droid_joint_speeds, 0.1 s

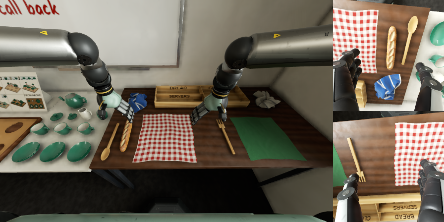R joints 132 37 -125 116 -69 26 73, 477 -201 205, 0 1 -100, -1 100 1, 126, tips 0 -75 145, 23 74 147, 0 74 147, -23 74 147. L joints 132 41 -124 114 -74 26 67, 485 235 212, -1 0 -100, -1 100 0, 120, tips 0 70 145, 23 -68 147, 0 -68 147, -23 -68 147. Torso joints 686. Base. Head 0 46. Camera 135 0 614, 69 0 -72, 0 -100 0

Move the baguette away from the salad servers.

[0.00, 0.00, 0.00, 0.00, 0.00, 0.00, 0.00, 0.00, 0.000, 0.000, 0.000, 0.000, 0.000, 0.000, 0.000, 0.000, 0.000, 0.000, 0.000, 0.000, -0.23, -0.01, -0.06, -0.10, 0.13, -0.23, -0.02, 0.19, 0.000, -0.024, 0.001, 0.000, 0.037, 0.001, 0.000, 0.037, 0.001, 0.000, 0.037, 0.001, 0.000, 0.000, 0.000, 0.00, 0.00, 0.00]
